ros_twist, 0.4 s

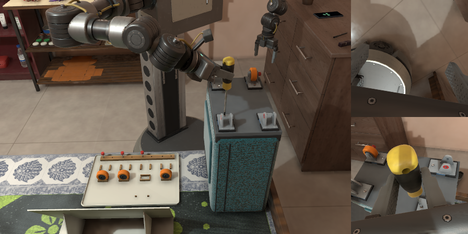R 578 -240 1051, 18 84 -51, 98 -20 1, 33. L 130 525 673, 0 -1 -100, 100 4 0, 110. Base. Camera 1153 -831 1521, -65 46 -61, 60 80 -4

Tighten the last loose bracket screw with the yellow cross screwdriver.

right_twist: {linear: {x: -0.001, y: 0.000, z: 0.007}, angular: {x: 0.01, y: 0.00, z: -0.02}}
right_gripper: {position: 0.000}
left_twist: {linear: {x: 0.000, y: 0.000, z: 0.000}, angular: {x: 0.00, y: 0.00, z: 0.00}}
left_gripper: {position: 0.110}
cmd_vel: {linear: {x: 0.000, y: 0.000}, angular: {z: 0.000}}
